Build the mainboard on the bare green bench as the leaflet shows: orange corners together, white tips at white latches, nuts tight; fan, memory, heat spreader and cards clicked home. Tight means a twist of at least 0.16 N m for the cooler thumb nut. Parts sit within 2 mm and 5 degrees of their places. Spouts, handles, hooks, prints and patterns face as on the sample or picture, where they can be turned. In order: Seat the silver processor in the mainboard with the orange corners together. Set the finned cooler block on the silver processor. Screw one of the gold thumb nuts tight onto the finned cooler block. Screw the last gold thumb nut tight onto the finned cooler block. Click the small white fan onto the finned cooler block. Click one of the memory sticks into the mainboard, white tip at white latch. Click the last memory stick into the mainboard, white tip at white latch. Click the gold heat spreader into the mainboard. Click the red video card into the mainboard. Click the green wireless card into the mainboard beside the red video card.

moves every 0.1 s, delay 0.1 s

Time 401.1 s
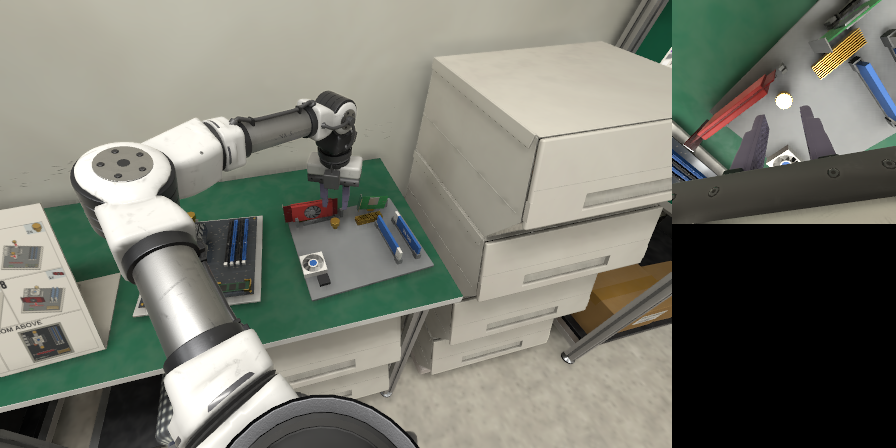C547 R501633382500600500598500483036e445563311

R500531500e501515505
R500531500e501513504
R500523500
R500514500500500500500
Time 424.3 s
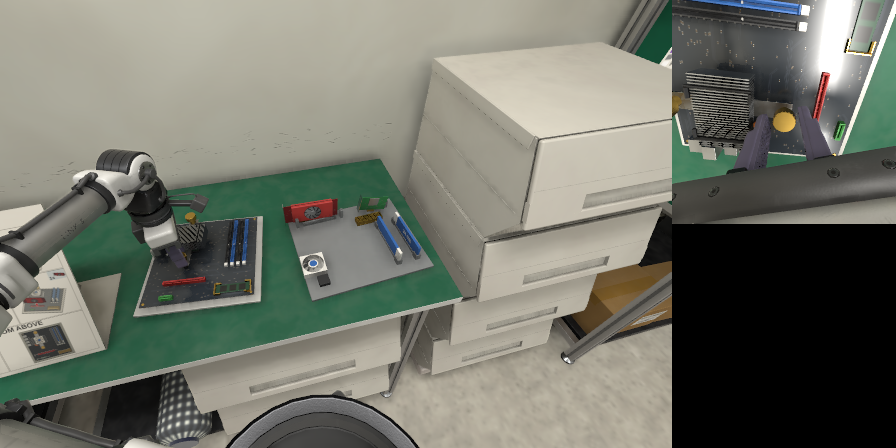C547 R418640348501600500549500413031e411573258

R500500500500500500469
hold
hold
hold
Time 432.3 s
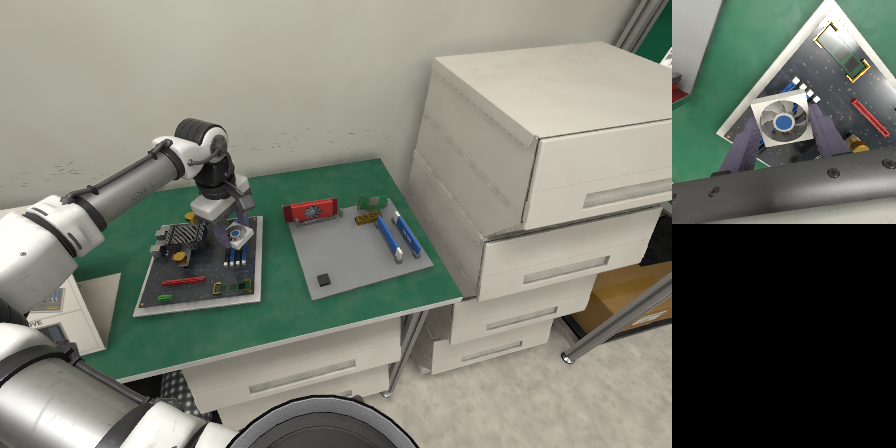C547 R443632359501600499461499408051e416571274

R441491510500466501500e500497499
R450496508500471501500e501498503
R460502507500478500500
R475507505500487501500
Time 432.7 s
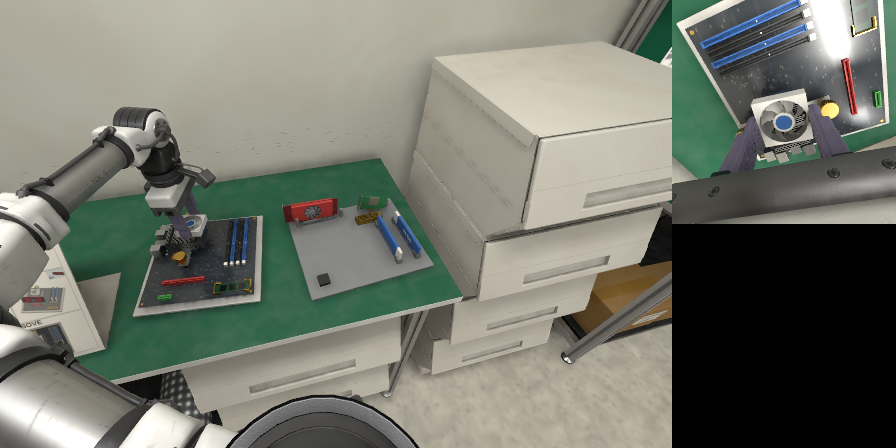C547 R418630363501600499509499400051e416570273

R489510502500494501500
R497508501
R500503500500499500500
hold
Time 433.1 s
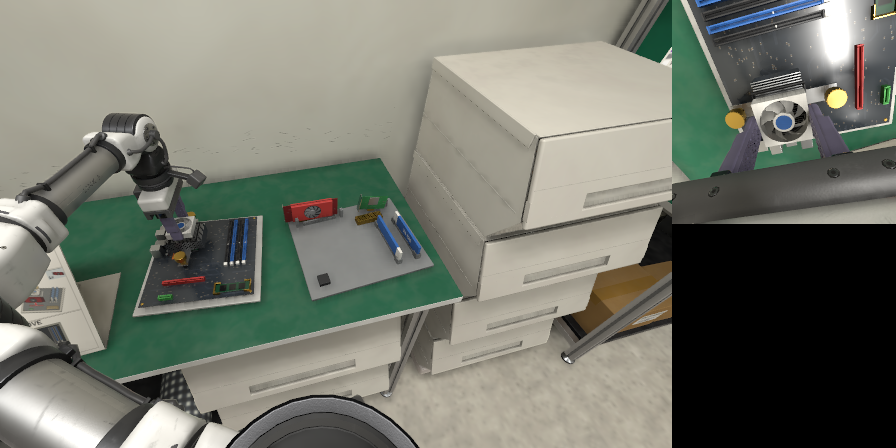C547 R415633363500600499515499401051e416571274

hold
R500502500
R501504501500500501500
R501505501
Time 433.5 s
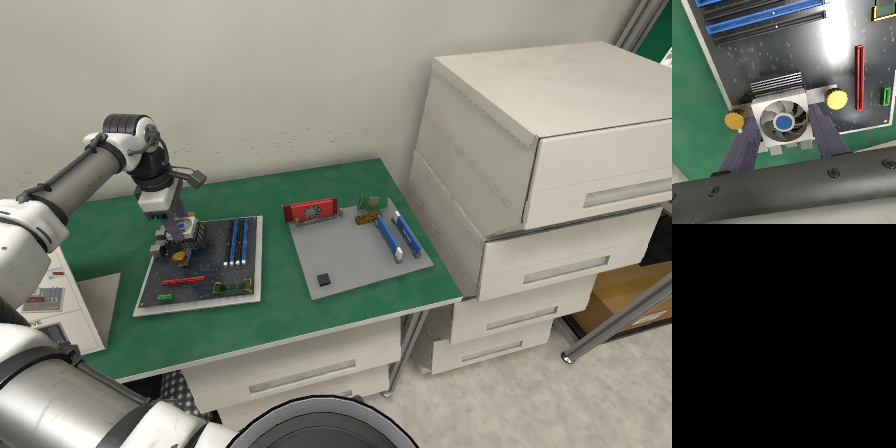C547 R415633363500600499516499401051e416572274

R501505500
R500507499
R499508500
R500509500
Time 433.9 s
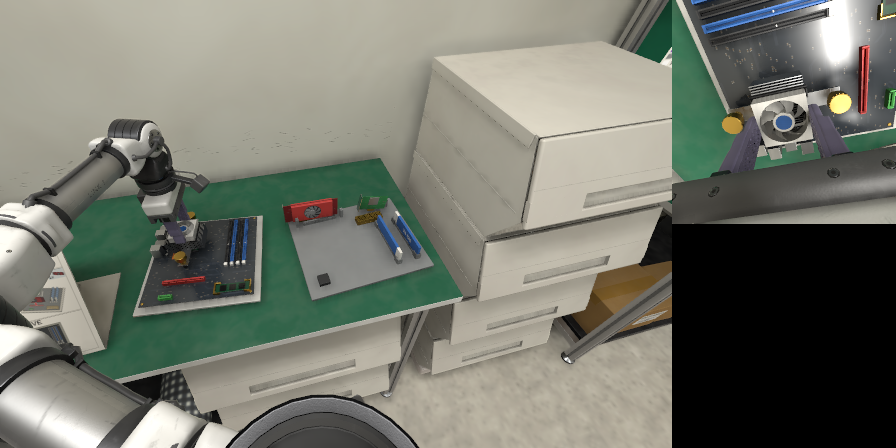C547 R416635364499600499516499401051e416573274

R500511500
R500512500500500500500
hold
hold
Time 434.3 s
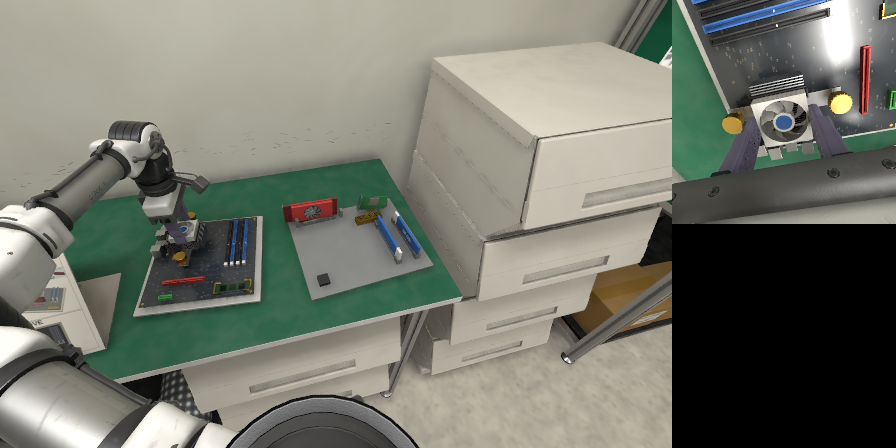C547 R415636364499600500516500401051e416574274

R500514500
R500515500
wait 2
R500518500e500503502
R500520500
R501520500
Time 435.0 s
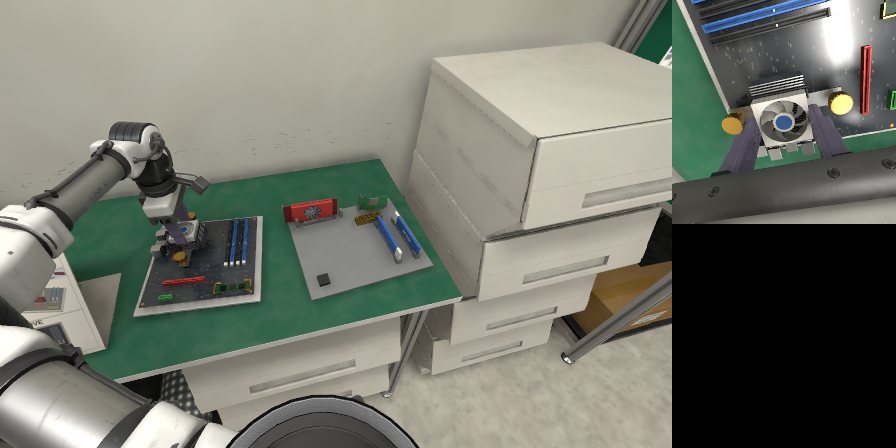C547 R415636364499600500516500401051e415574275

hold
hold
R500515500
R500510500
R500504500
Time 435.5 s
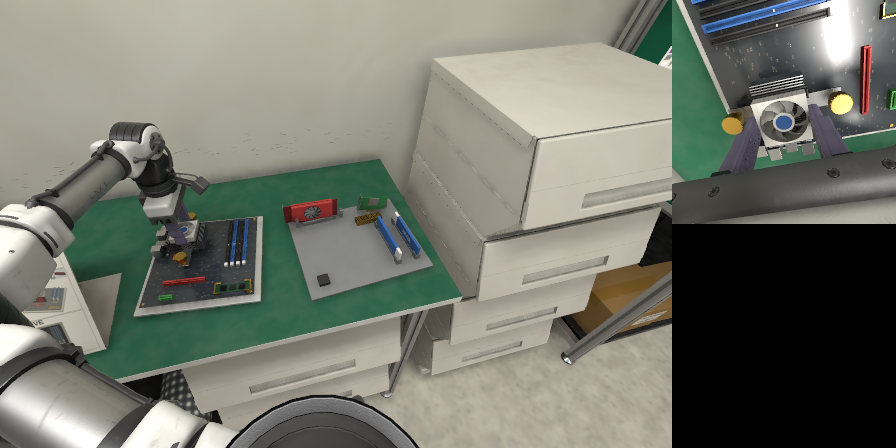C547 R415636364499600500516500401051e416573274

R501500500
R501499500
hold
hold
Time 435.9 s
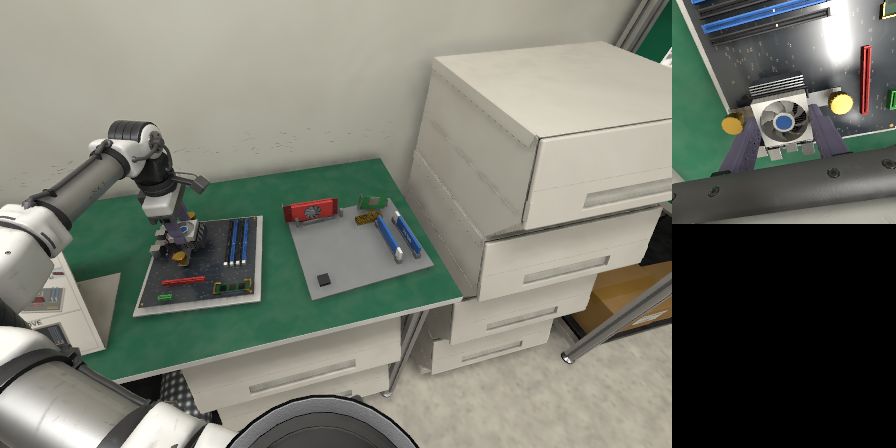C547 R416636363499600500516500401051e416573273

R500499500500500500510
hold
hold
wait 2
R500500500
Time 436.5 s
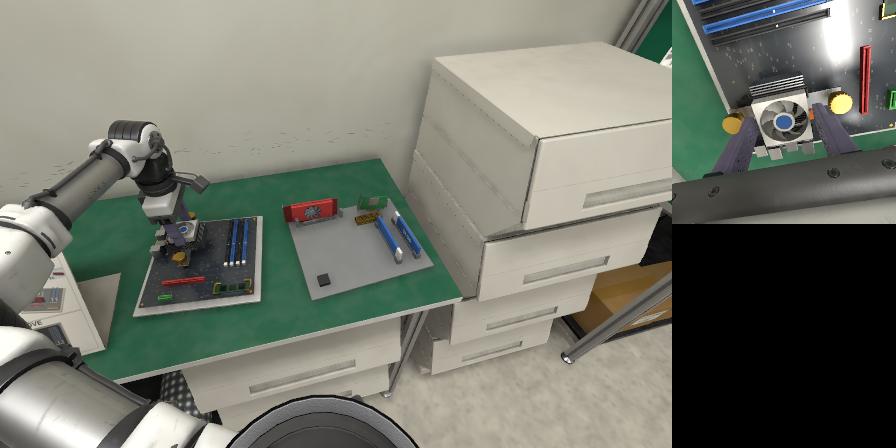C547 R416636363499600500516500401061e416573273

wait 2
R502490500500499500500
R507480500500497500500
R523477501500490500500e503484502
R541482502500483499460e504484504
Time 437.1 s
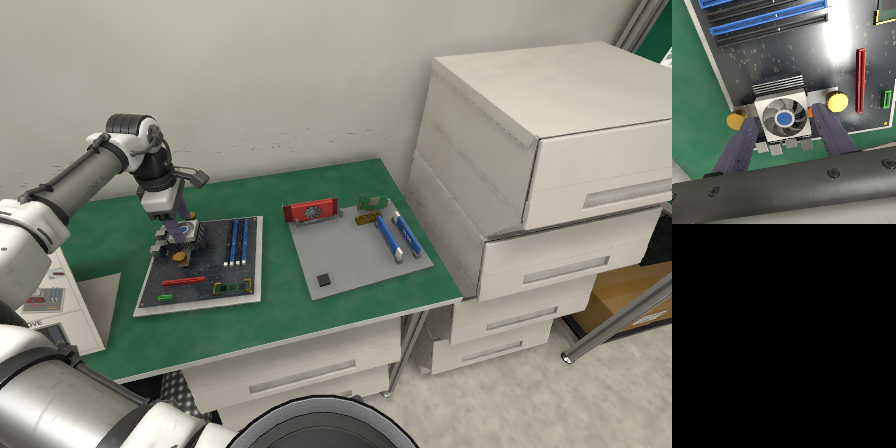C547 R417631363499600500517500402061e416571273

R556490503500477499500e506487510
R563498502499473500500e507492513
R566503502499472500500e509493517
R566504503500472499500e511492520
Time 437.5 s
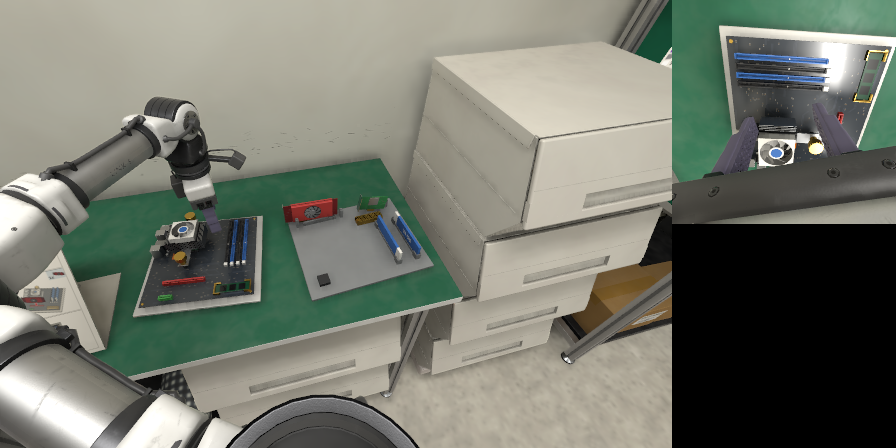C547 R438627364499600499547500412059e418565277

R566504503500471499500
R566503502500471499500
R566503502500472500500e519494529
R565503503500472500500e522493531
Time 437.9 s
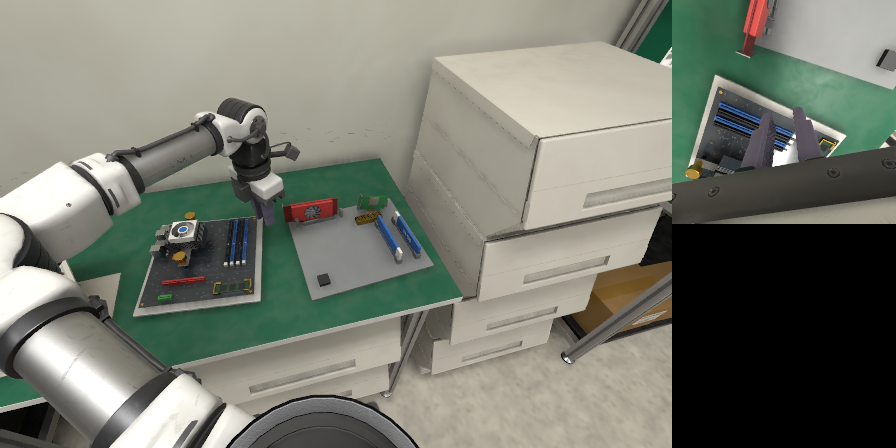C547 R466628366500600500578500438021e424563286

R565504503500471499500e525493532
R565504503500471499500e528495533
R565504502500472499500e532494533
R566503502500472499500e535496533
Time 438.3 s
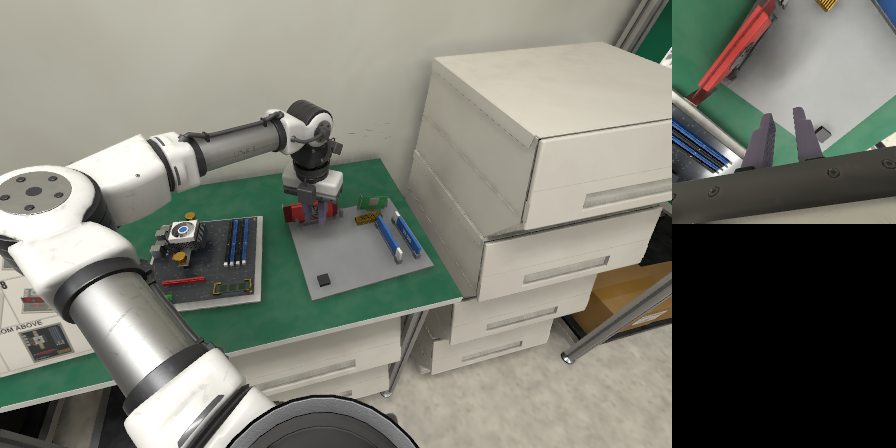C547 R494630367500600500597500475021e434560300

R564503502500472500500e538496532
R561504503500473500500e539498530
R552507503500477500500e535499524
R540511502500482499500e529503519
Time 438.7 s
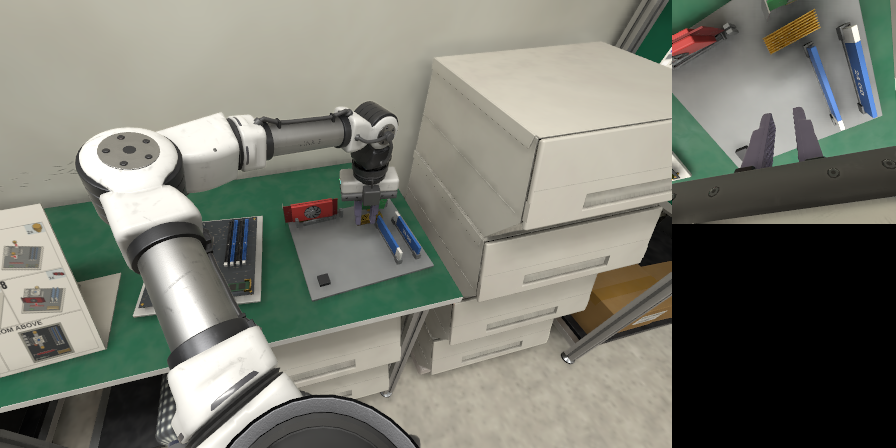C547 R523632368500600500598500519021e454558316

R524512501500489499500
R511512500500495499500
R503508500
hold
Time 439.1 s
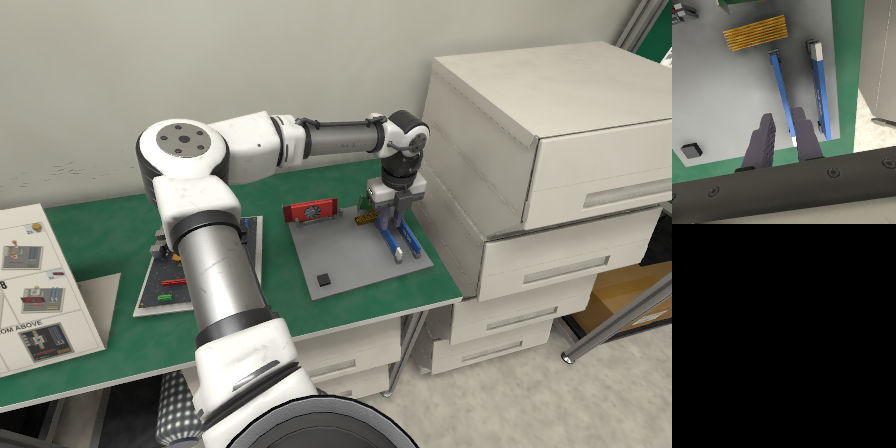C547 R533636368500600500595500532021e459560319

hold
hold
R500507500500500501500
R500515500
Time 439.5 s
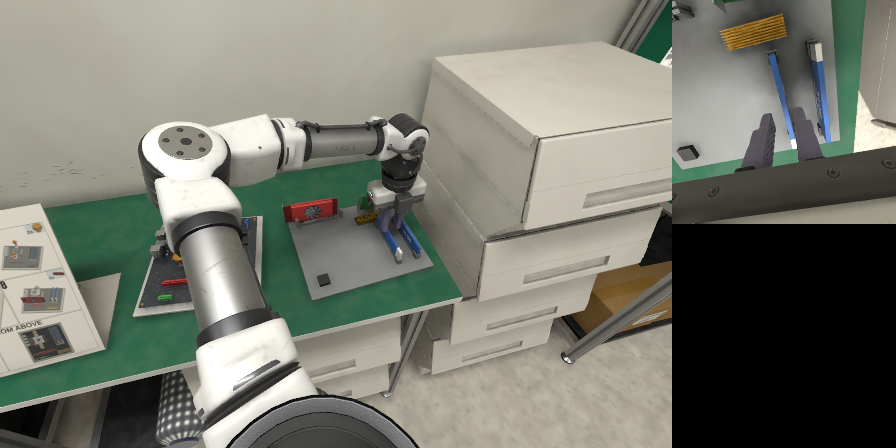C547 R533637369500600500595500532021e459560319

R501520499
R501519500
R500514500
R499509500
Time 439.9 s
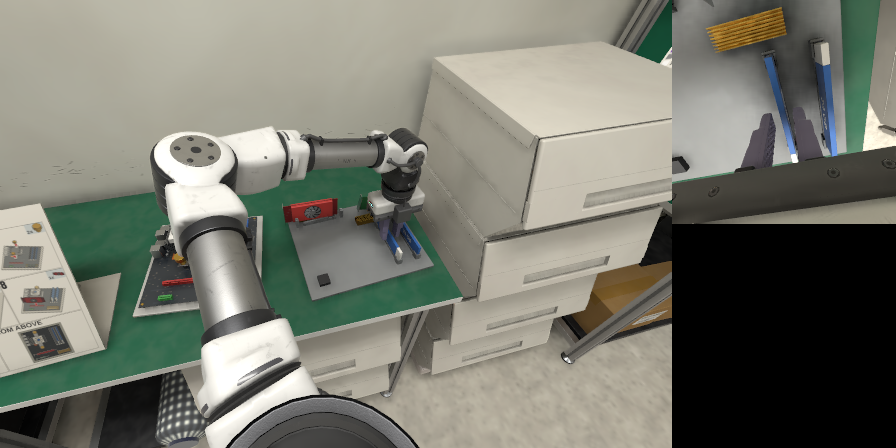C547 R533645368500600500595500532021e459564321

hold
hold
R500500500500500500479
hold
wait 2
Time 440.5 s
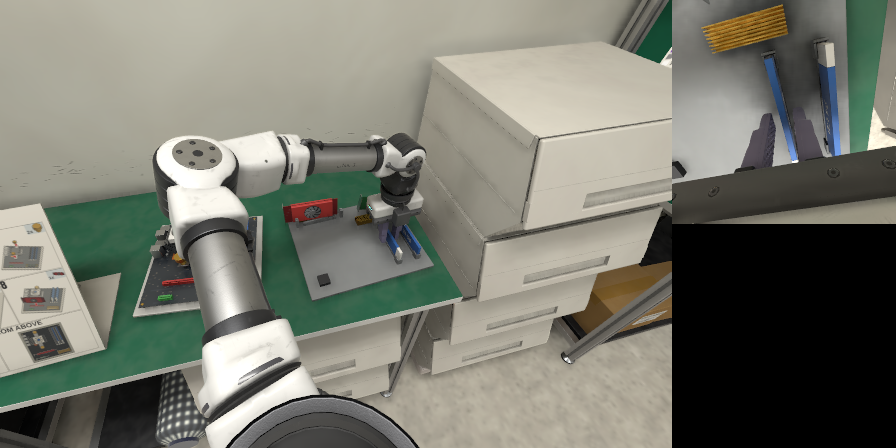C547 R533646368499600500595500532021e459566321

hold
hold
hold
hold
R500489500e502491499
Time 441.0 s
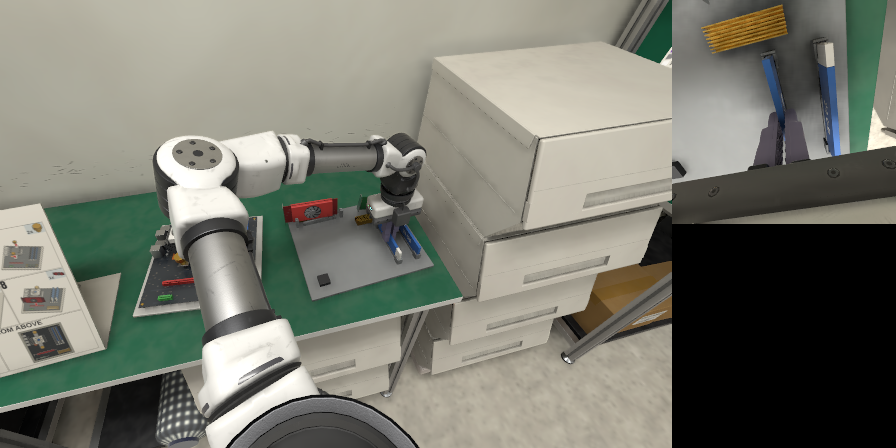C547 R533646368500600500595500532005e459566321

R498478500e499485496
R488466500500501500500e491480490
R474461500500502500500
R458466500500502500500
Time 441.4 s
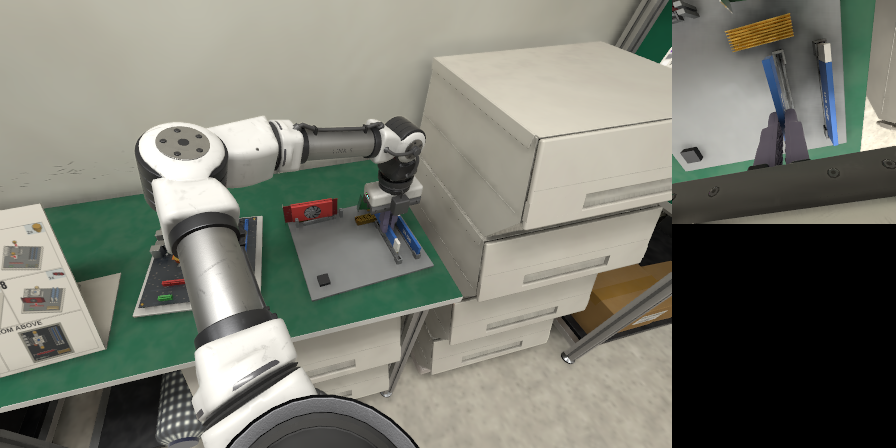C547 R527634368500600500595500531005e455558317

R445476499500503501500e465489472
R437486499499503500500e464492469
R435492499499503500500e465496468
R435495500500503500500e467500468
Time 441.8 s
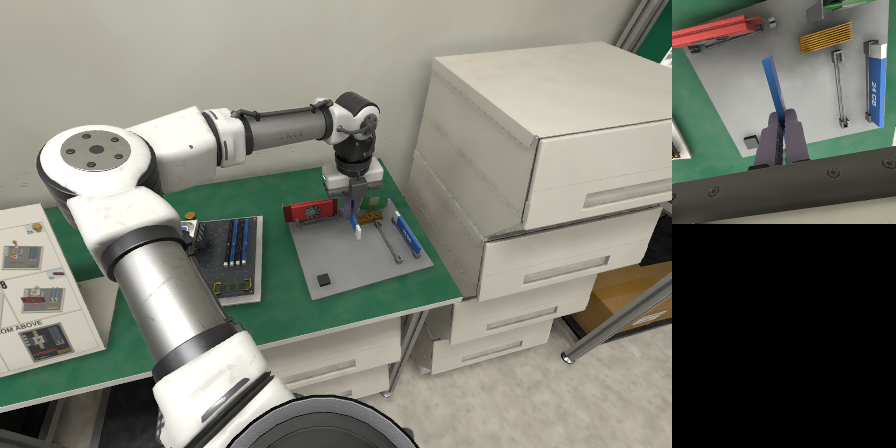C547 R506627368500600500596500527005e444555308

R436496499500504501500e471501469
R436496499500504501500e475501470
R435497499500503500500e477503471
R435500499500503500500e479505472
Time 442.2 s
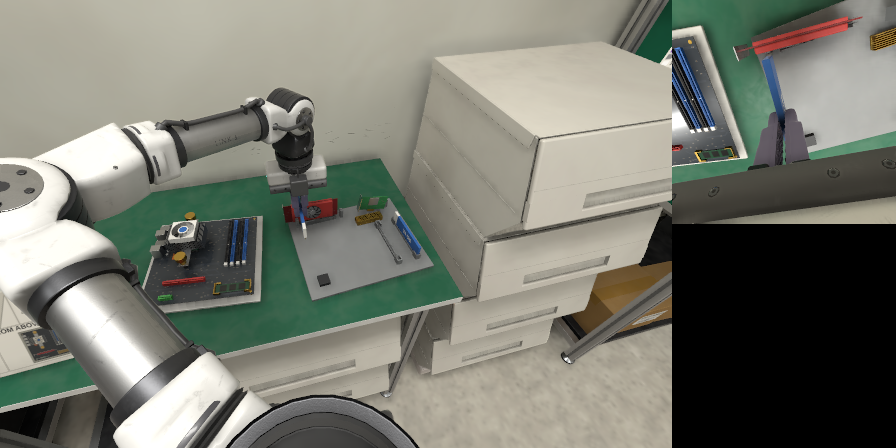C547 R479625368499600500598501522005e431555294

R436504499500504501500e482507475
R438510500500504501500e485510479
R441516500e487514483
R454525499500502500500e490516489
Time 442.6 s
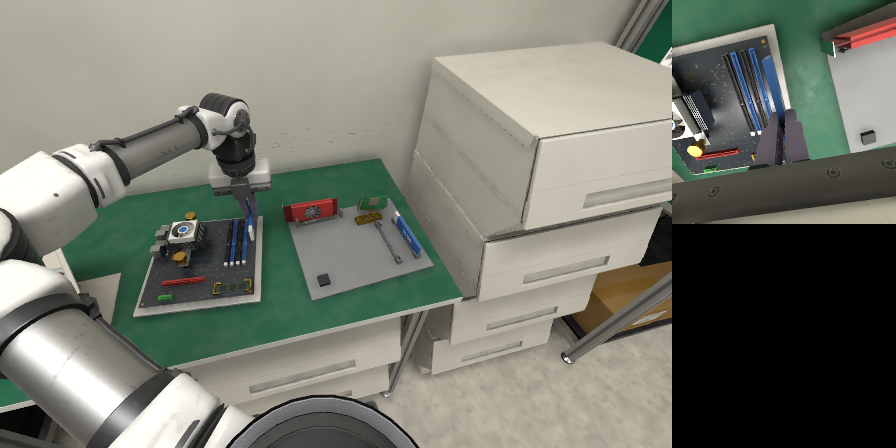C547 R449628367500600499599501517005e422560282

R470529499
R486525500
R495517501
R499509500
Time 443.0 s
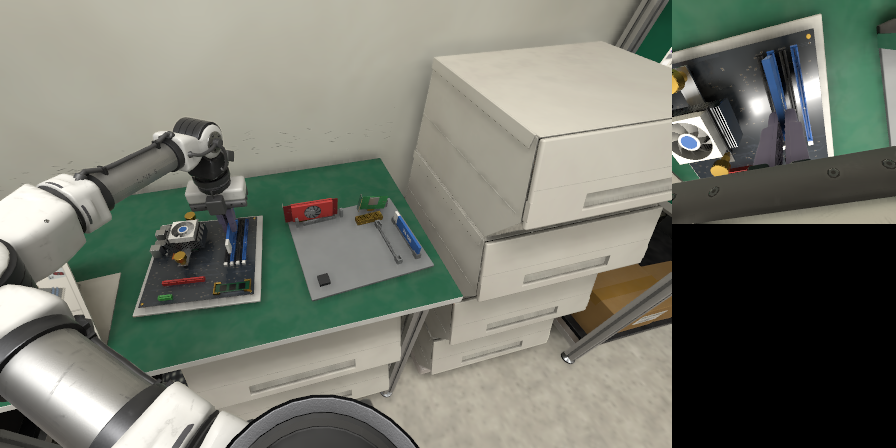C547 R441638367500600499599501515005e420565280

hold
hold
hold
R500502500500501500500
R500504500
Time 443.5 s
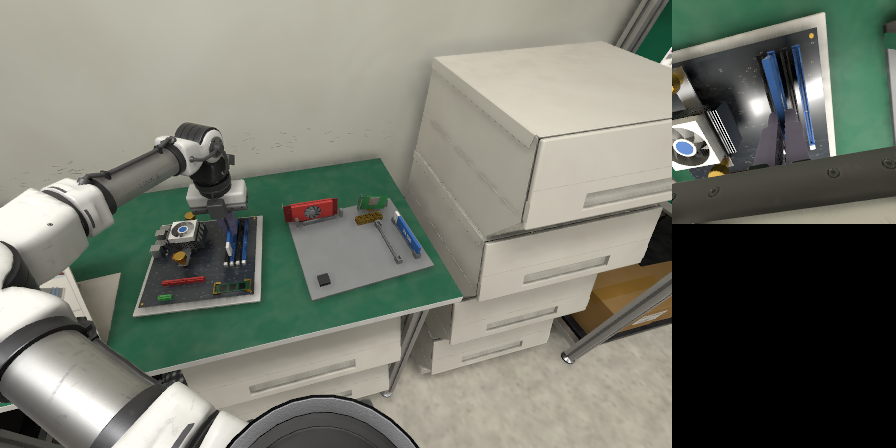C547 R441639367499600500599501515005e420566281

R500505499
R501504500
R501505500
R500506500
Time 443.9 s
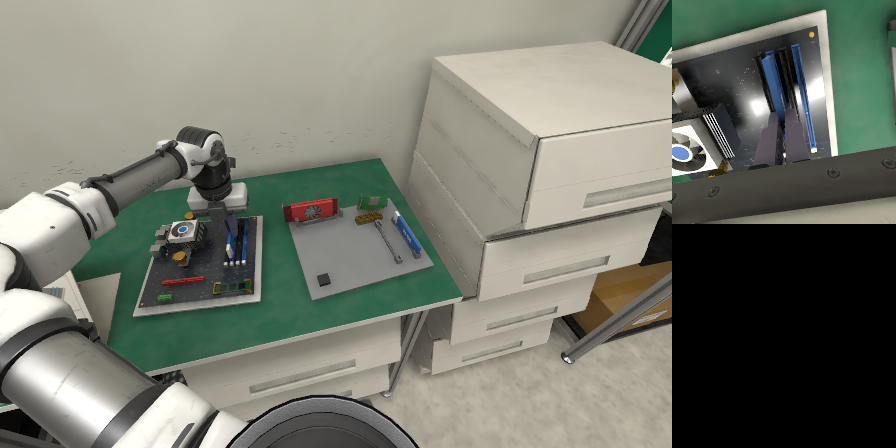C547 R441641367499600500599501515005e420567281

R500507500
R500506500
R500507500
R500509500
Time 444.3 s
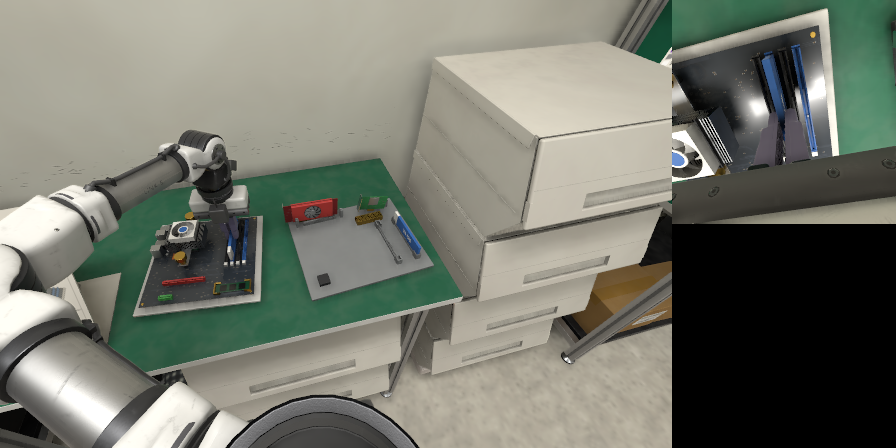C547 R441643367499600499599501515005e419569281

R500510500
hold
hold
R500505500e500499500
R500500500e500495498
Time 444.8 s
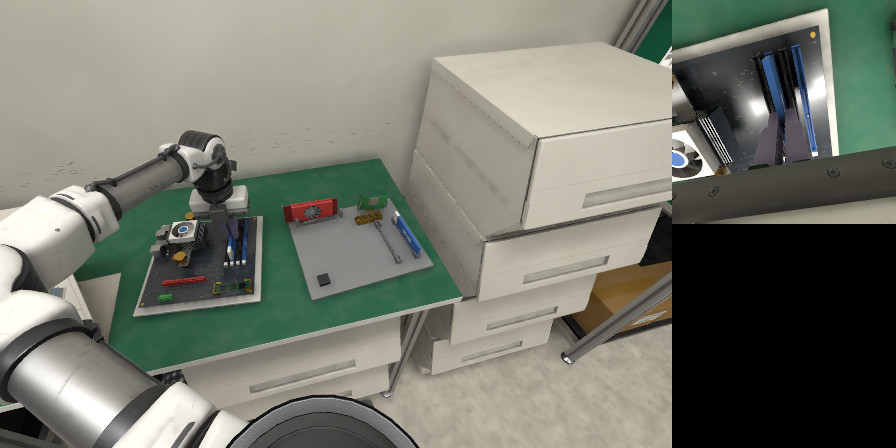C547 R440643367499600499599501515005e419569282

R500499500
hold
hold
R500499500500500500510
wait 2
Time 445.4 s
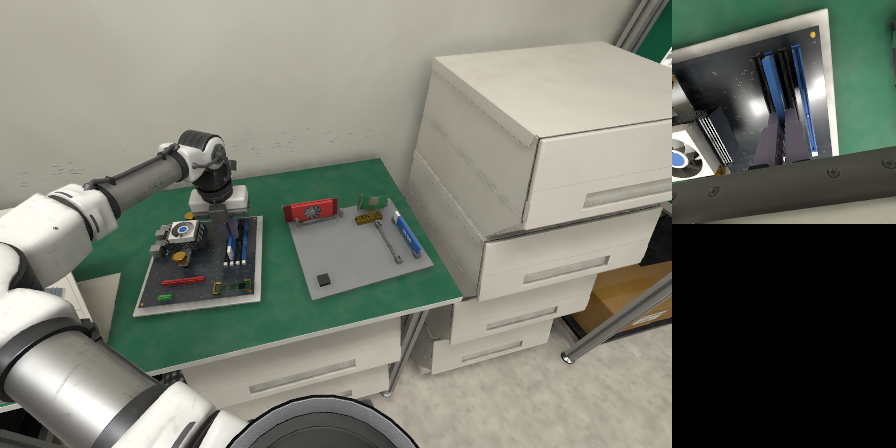C547 R441643367499600499599501515005e420568281

hold
hold
hold
R500489500
R503478500
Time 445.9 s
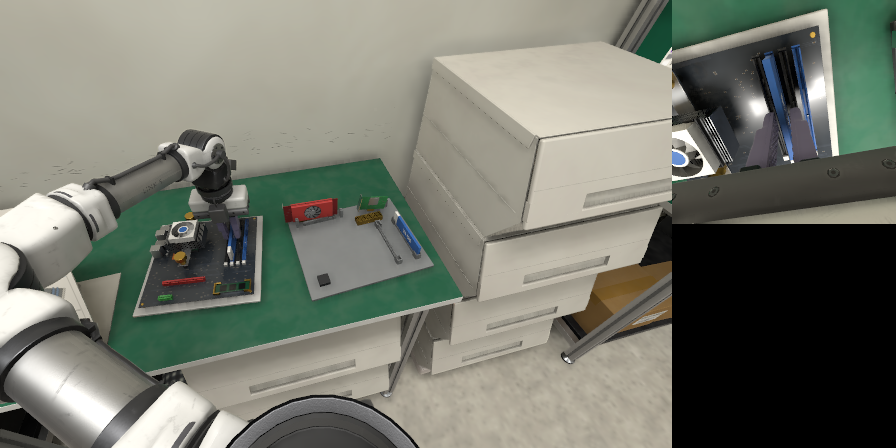C547 R441643367499600499599501515015e420568281

R516471501500499500500
R532473502500498500506e508481507
R550482503500498500500e512484515
R562493503500497500500e514491521
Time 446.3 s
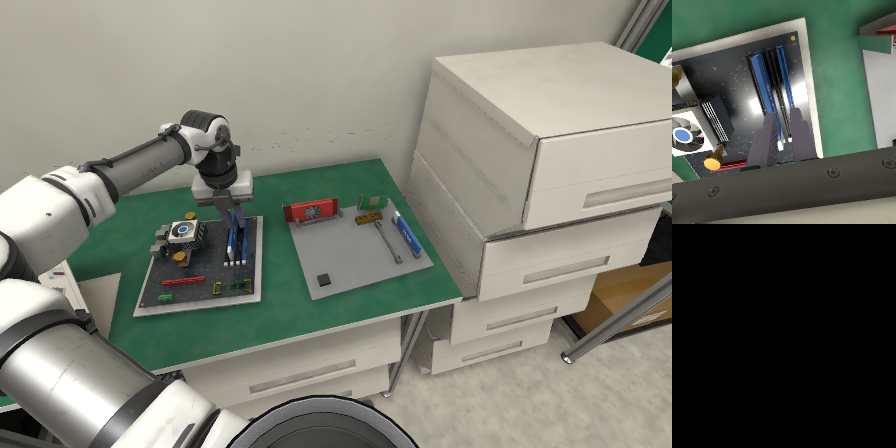C547 R447632367499600500599501516015e421562282

R567500503500497500500e517496527
R567501503500497500500e520496529
R567501503500497500500e523497531
R567501503500497500500e526498532
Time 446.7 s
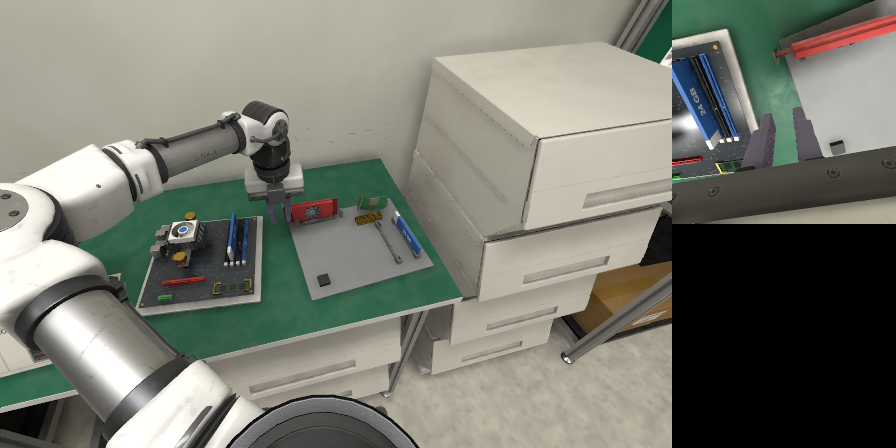C547 R474631369499600500598501520021e429559292

R567501504500497499500e530498533
R567502503500497499500e533499533
R566501503500496500500e536499532
R566501503500496500500e540501532
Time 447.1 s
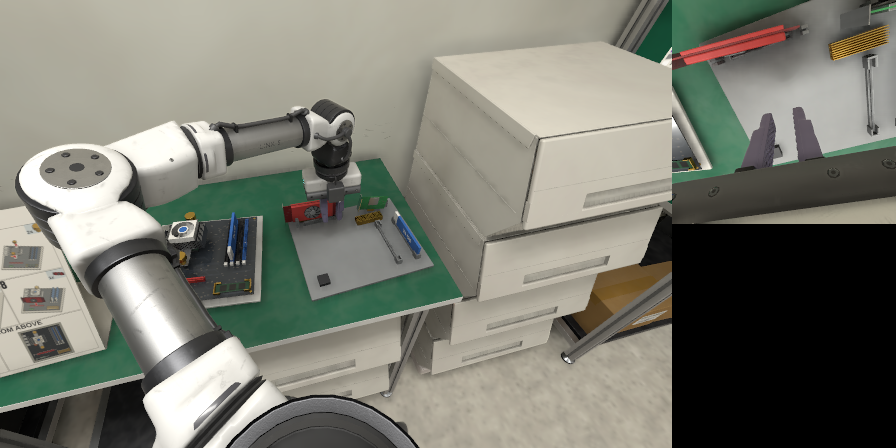C547 R506631370499600500597501525021e445558310

R566501504500497499500e542503530
R565502504500497499500e544504528
R557505503e541507524
R545509502500498500500e534507518
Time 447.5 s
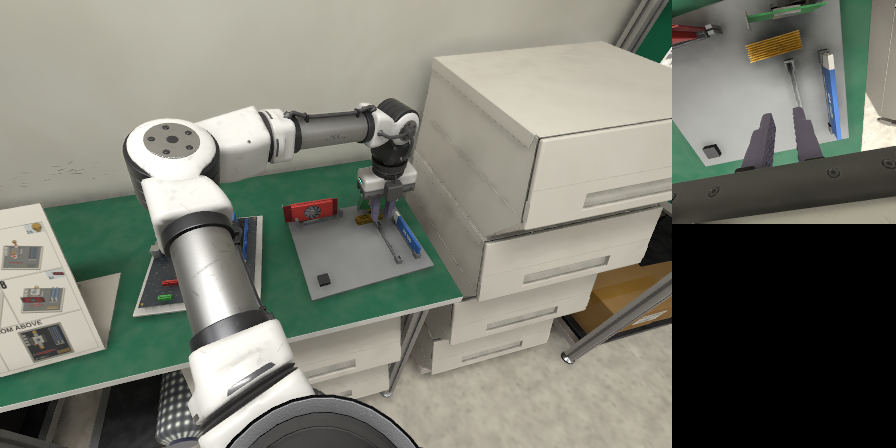C547 R530632372499600500595501530021e459559319

R527512501
R513512501
R504508500
R501503500
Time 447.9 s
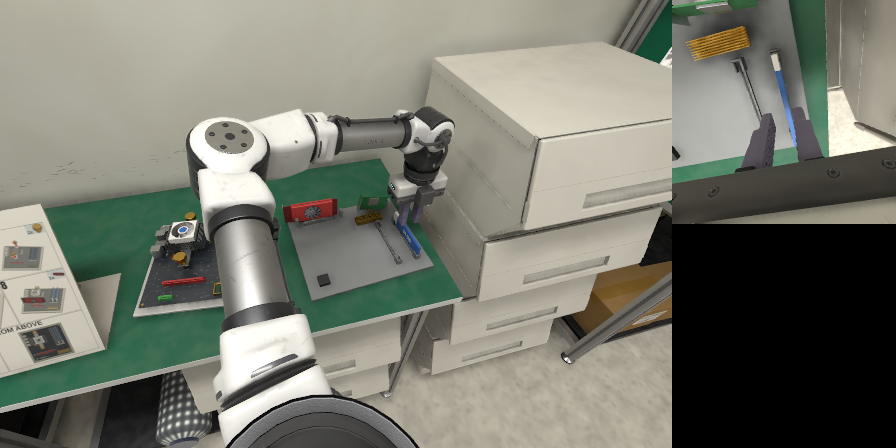C547 R544636372499600499595501532021e469562325

hold
hold
R500507500
R500515500
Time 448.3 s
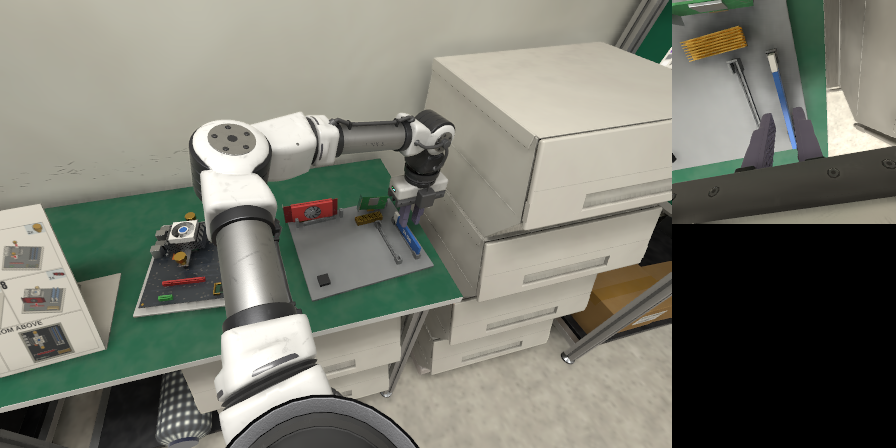C547 R544637372499600500595501531021e470563325

R500519500
R500519500
R500514500
R500509500
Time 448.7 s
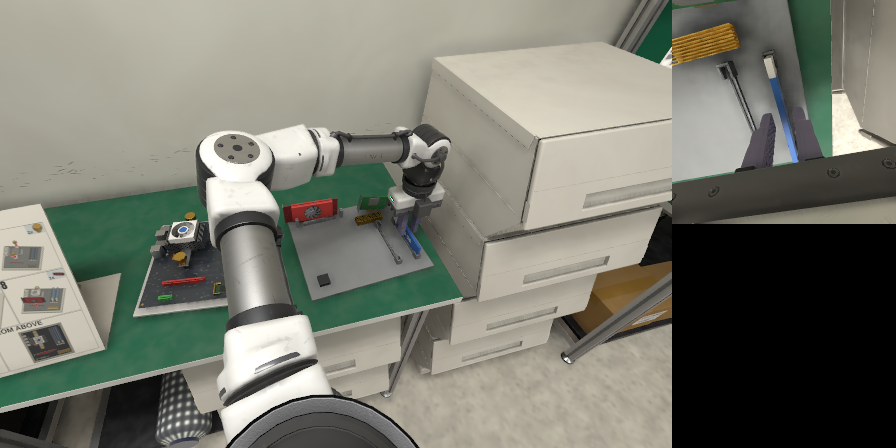C547 R544645372499600499595501531021e470567326

hold
hold
R500500500501500500479
Re500496499
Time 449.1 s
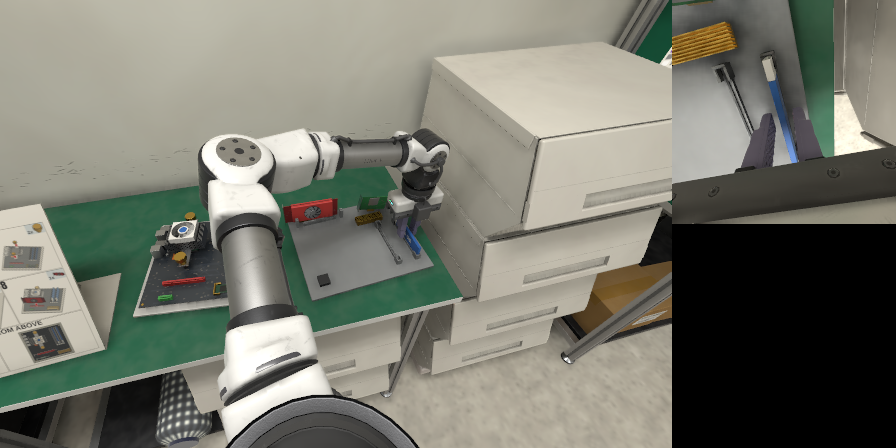C547 R544646372499600500595501531021e470568326

hold
hold
hold
hold
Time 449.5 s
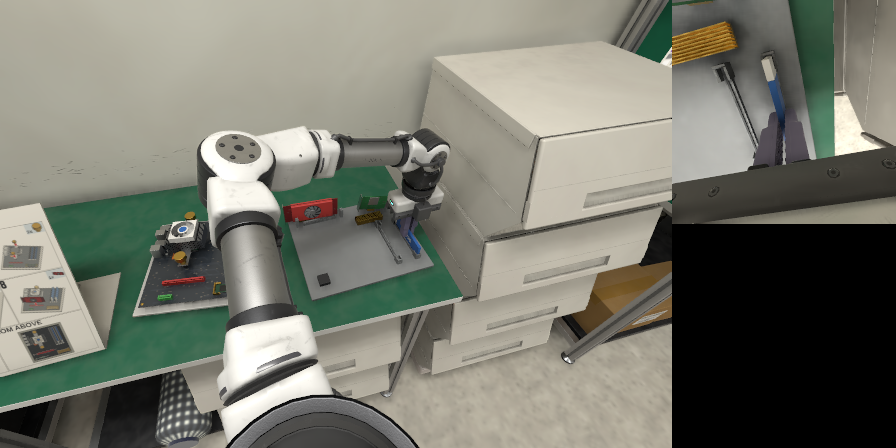C547 R544646372499600500595501531005e470567326

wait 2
R500490500
R498479500500501500500
R491470500500508500500
R482468499500518500500e484484490
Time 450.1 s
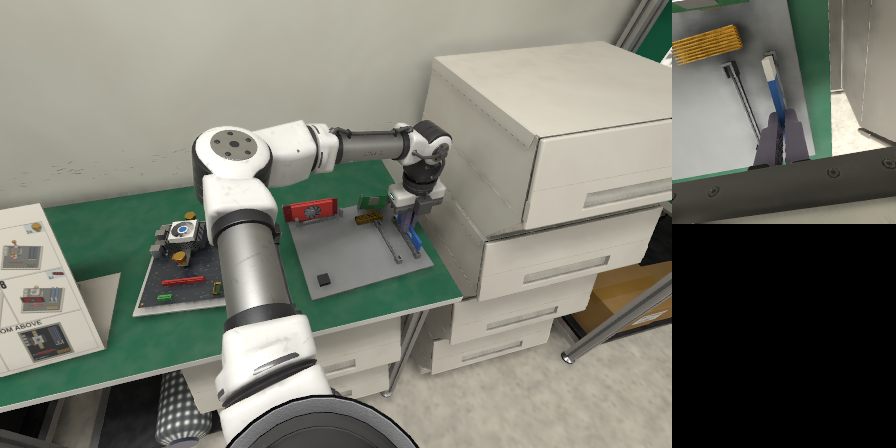C547 R543640372499600501595501530005e469565325

R470475499500530500500e476488487
R460485499500539500500e468497484
R455496498499543500500e465504482
R454500498499545500500e466506481
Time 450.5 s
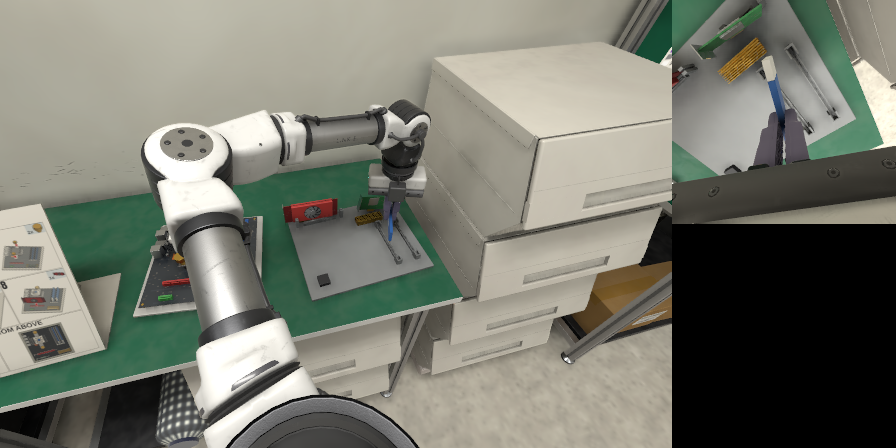C547 R530631372500600501599500484005e459561320

R455502498500546500500e468507481
R455501498501546500500e470506480
R454502498501545500500e471508479
R454502498500545500500e472510478
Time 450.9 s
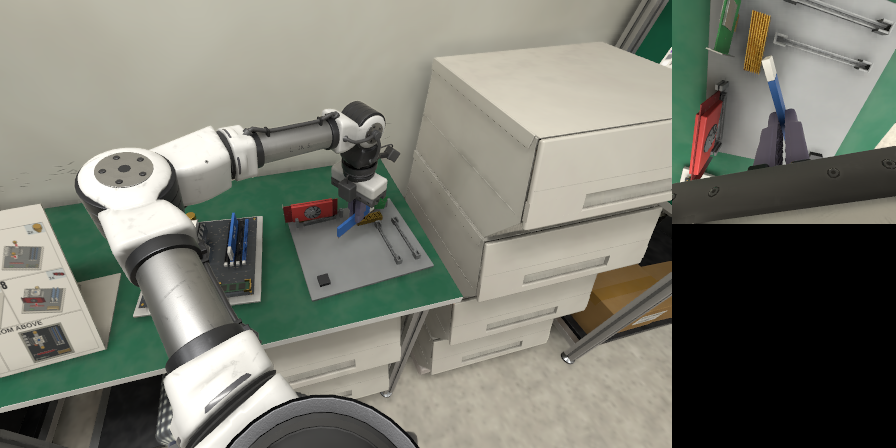C547 R510632371500600501568500427005e445564312

R455501498500545500500e475508478
R455501498500545500500e477507478
R455502498501546500500e478506477
R454502498501546500500
